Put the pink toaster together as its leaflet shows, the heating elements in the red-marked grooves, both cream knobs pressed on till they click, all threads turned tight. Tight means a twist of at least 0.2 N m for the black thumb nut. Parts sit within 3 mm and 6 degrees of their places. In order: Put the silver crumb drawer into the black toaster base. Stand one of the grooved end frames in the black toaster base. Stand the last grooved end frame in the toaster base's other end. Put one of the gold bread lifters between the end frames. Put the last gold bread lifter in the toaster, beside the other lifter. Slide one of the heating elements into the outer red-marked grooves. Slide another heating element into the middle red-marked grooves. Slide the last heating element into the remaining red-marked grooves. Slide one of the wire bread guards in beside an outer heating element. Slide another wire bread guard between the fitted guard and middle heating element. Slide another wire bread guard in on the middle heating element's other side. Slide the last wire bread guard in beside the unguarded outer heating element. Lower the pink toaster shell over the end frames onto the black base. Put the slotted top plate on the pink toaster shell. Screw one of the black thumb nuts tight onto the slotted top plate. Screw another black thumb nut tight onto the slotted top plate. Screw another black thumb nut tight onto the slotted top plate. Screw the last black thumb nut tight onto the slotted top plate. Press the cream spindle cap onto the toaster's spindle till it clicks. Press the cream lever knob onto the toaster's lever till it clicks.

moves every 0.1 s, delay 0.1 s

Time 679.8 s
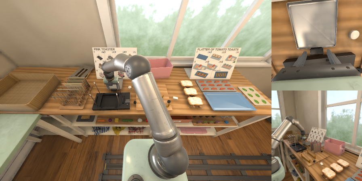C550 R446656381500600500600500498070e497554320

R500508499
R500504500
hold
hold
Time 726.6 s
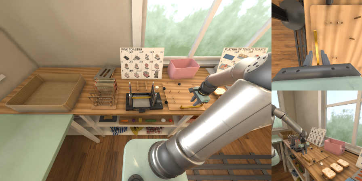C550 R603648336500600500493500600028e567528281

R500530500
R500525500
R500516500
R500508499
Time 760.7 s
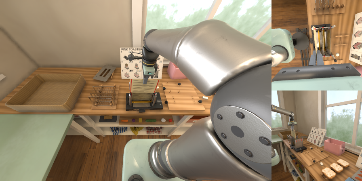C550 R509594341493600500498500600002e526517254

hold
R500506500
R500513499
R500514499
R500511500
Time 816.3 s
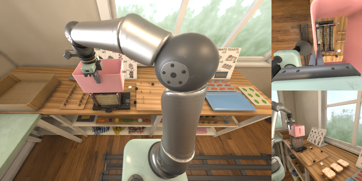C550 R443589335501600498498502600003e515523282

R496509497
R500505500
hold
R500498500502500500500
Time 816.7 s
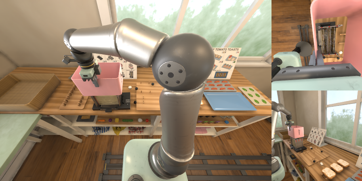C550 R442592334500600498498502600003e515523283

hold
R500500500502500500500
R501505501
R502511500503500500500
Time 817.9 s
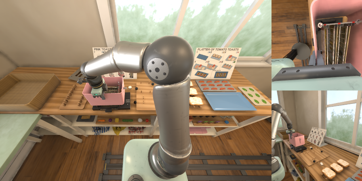C550 R442627334501600501498499600003e511527290

R501518501
R500512501
R500509500
R500507500
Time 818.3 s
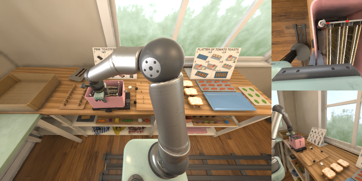C550 R442633334501600501499499600003e509529294

hold
R500501501
hold
hold
R500503501501500500512
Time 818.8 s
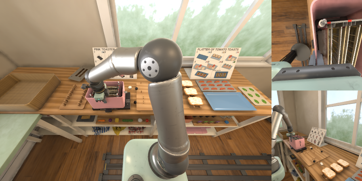C550 R442634334501600501498500600003e508529294

hold
hold
hold
R500496500
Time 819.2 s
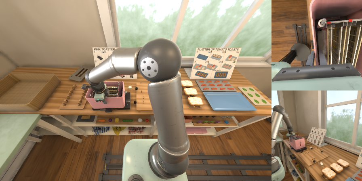C550 R442635335501600501498499600015e508529294

R500490500
R500479499
R500467500
R500462500
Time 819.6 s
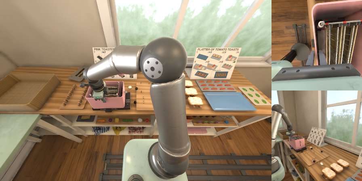C550 R442626334501600502498498600015e511527290

R500465500
R500473500
R500482500
R500491500
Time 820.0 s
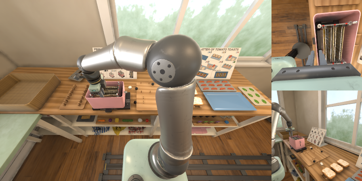C550 R442614334501600501498499600015e513525286

hold
R500499500
hold
hold
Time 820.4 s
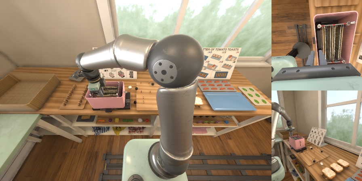C550 R442613334501600501498499600015e513525286

B500503500
B500510500
R499501500 B500521500
B500531500
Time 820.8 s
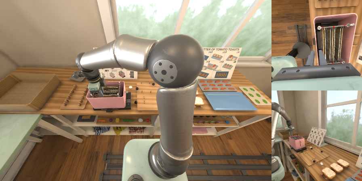C550 R442613334500600501498499600015e513525286

B501540500
B501548501
B500555501
B500561500
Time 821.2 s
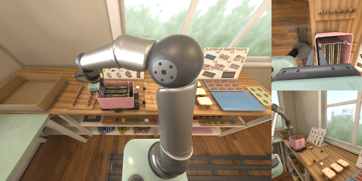C550 R442613334501600501498499600015e513525286

B501564500
B501566501
B500566501
B501564500
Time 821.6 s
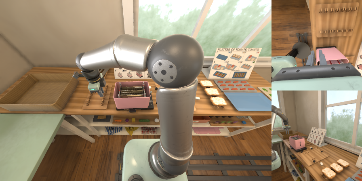C550 R442613334501600501498499600015e513525286

B501561500
B500556501
B500550501
B501542500
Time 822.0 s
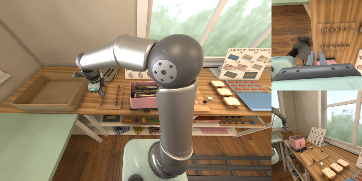C550 R442613334501600501498499600015e513525286

B501533500
B500523500
B500512500
hold
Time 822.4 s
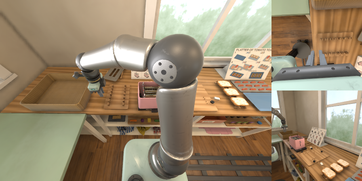C550 R443613334501600501498499600015e513525286

hold
hold
hold
hold
R500502505501498500508
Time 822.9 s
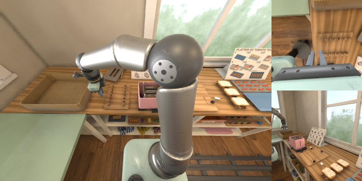C550 R442613334501600501498499600015e513525286

R499504513502496500500
R498507524503493500500
R497511534505489501500
R496515546507486501500
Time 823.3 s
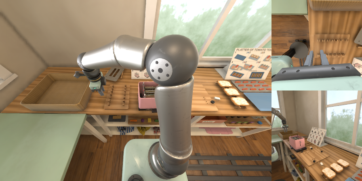C550 R442615342500600505490495599023e511527291

R496517553509483500500
R496518557510482500500
R496518558510482499500
R496518559510482498500
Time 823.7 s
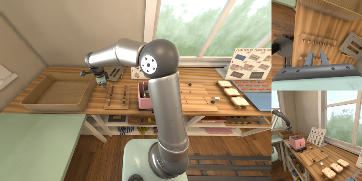C550 R440622366498598518465483592023e508535304

R495518558510482498500
R495517558510482498500
R495518559510483497500
R496518559511483496500
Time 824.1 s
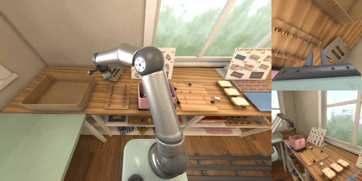C550 R439630391495595530441473576023e505547318

R495517558511483496500
R495517557511483496500
R495517557511483495500
R495515552511485495500
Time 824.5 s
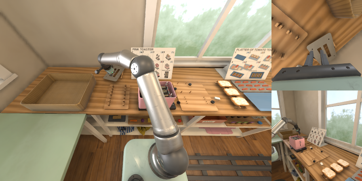C550 R437638417492590542422468554023e501563329

R496513545510488495500
R497510536508490496500
R497508528506492497500
R498505519504495498500
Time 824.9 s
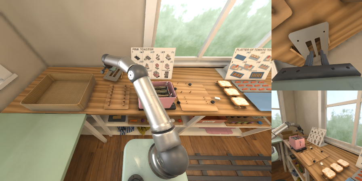C550 R436644435491585552412469535023e497577336

R498503512503497499500
hold
hold
hold
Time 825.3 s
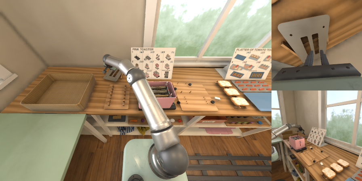C550 R436645439490584554410469530023e496580337

hold
hold
R501500501
hold
hold
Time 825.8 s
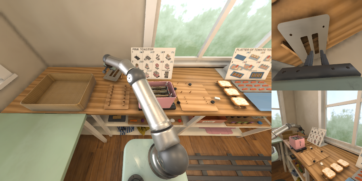C550 R436645440490583554410469530023e496581337

hold
R501505497500500499500
R502511494
R503518491
R504523491
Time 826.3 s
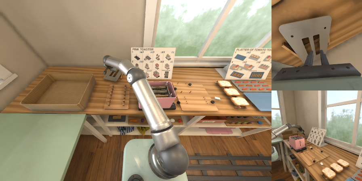C550 R437648438490583554410470530023e497579336

R502524497
R499522505
R499516508
R499509506
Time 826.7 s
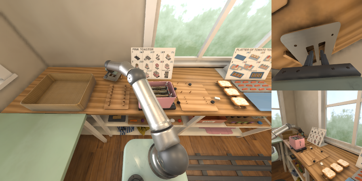C550 R437658438490584554410470531023e496584338

R499505504
R499504502
hold
R500500500
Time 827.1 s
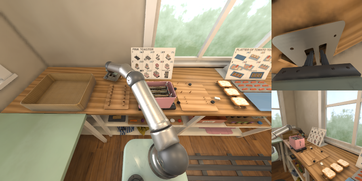C550 R437660439490584554410470531023e495586338

R500500501500500500477
R500501501
hold
hold
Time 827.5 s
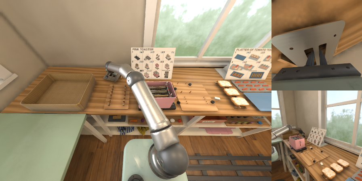C550 R437660439490584554410470531016e495586338

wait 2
R500494500
R500484500
R500466501
R499451500
R499441500
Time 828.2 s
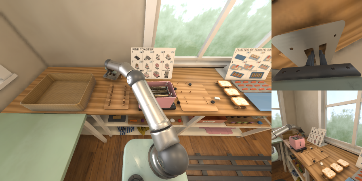C550 R437650439490584554410470531016e496581337

R500437500
R502437498500501500500
R505440495500503500500
R516449486498506500500
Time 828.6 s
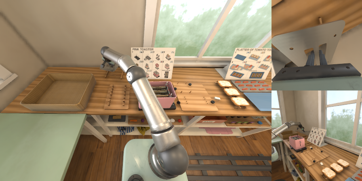C550 R437623439491584554410470532016e496573333

R528461476497510500500
R540473466497515501500e533446479
R547483460496518501500e535447473
R550488457496519500500
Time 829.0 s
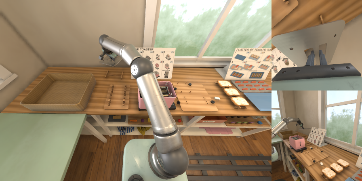C550 R451608426499586551418471549016e508551323

R550491456496520499500
R551494456497520499500
R552497457497520499500
R552499456498520499500
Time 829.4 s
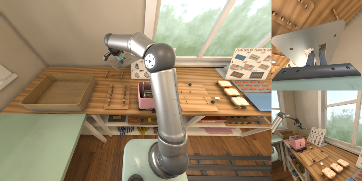C550 R472604407514588545436473572016e518534307

R551502456499521498500
R551503456500520498500
R551506457501520498500
R552508456501520497500
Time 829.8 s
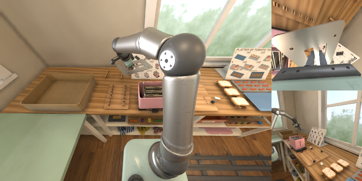C550 R494605388528588538460474588016e523525290

R549510457502520497500
R546511460503518497500
R543511464503516497500
R535510470502514497500
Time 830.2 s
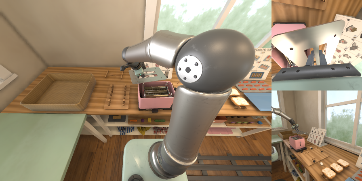C550 R515609369541586532485472595016e526520276

R527508477501511497500
R517506485501507498500
R510503491501504499500
R505501496
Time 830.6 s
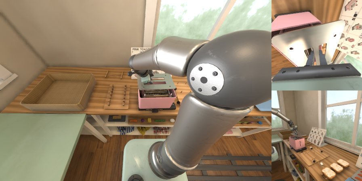C550 R525613360547584527498470595016e527519271

R502500498
R500500499500500499500
hold
hold
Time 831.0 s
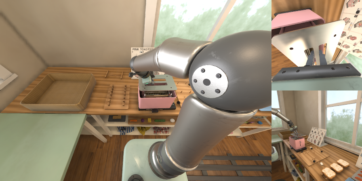C550 R525613360548583527499470595016e527519271

R501501494
R501502487500500500500
R501503483
R501504484
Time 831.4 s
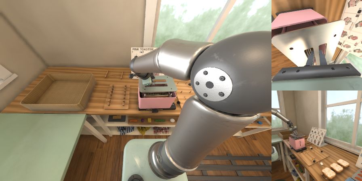C550 R526614356548583527499470595016e527518267

R500505489500500500500
R500505495
R500506499
R500507500
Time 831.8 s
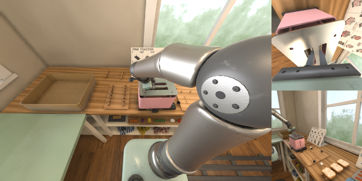C550 R526616352548584527499469595016e527518266

R500507500
R500506500
hold
hold
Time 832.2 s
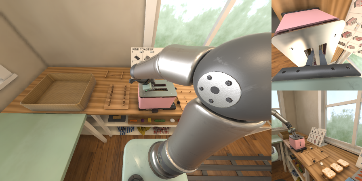C550 R526619352548584527499470595016e527518268

hold
R500503499
R500506499
R500507500
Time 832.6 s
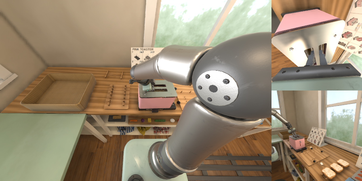C550 R526621352548584527499470595016e527519269

R500505500501500500500
R500503500
hold
hold
R501501500500500500510
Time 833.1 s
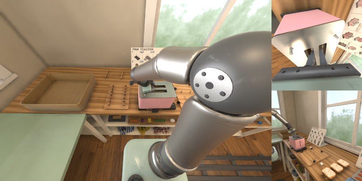C550 R526622352548583528499469595016e527519269

R501501500500500500507
hold
hold
R498497499
R495492497
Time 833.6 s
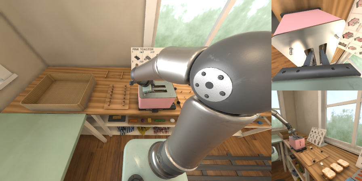C550 R526622352548583528499469595026e527519269

R493485496
R492477496
R499477498499500501515
R510482502498500503500
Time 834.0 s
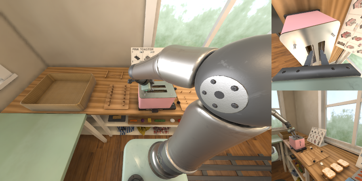C550 R523615350547583528499469595023e528518263

R525490508496499506500
R538495511494499509500
R548497512493499510500
R553497511493499511500
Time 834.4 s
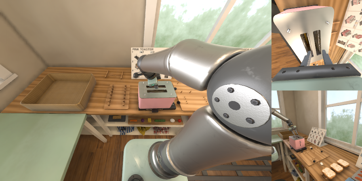C550 R536610354538590522501476597038e530518261

R554497507492499512500
R555497502492499512500
R555497496492498512500
R555497489492498512500
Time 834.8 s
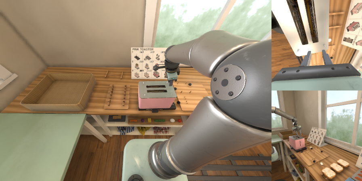C550 R560609355520597511503488599038e534518267

R550504485493499511500
R543517484494499510500
R532531487496499507500
R522545492497499504500
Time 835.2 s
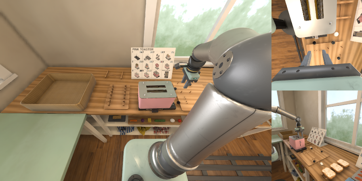C550 R581614349503600502502498600038e541520275

R512552495498499502500
R505553498
R501546499
R500538500
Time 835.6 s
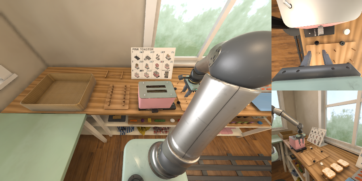C550 R585636347500600499501501600038e546524287

R500527500
R499517500
R499509500
hold
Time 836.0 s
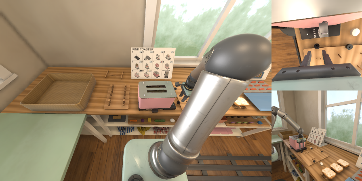C550 R585647347501600500501500600038e549527292

hold
hold
R500507500500501501500
R500515500
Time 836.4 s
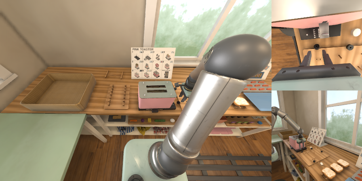C550 R585648347500600500502500600038e549527292

R500524500
R499528500
R500523500
R500514500
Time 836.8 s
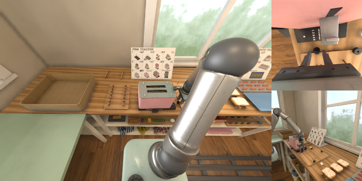C550 R585659347500600499502501600038e553531299

R500507500
R500504500
hold
hold
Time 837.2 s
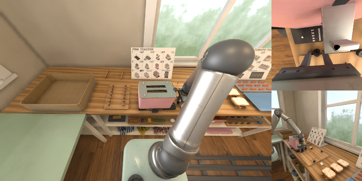C550 R585661347500600500502500600038e553532300

R500500500500500500481
hold
R500501500
hold
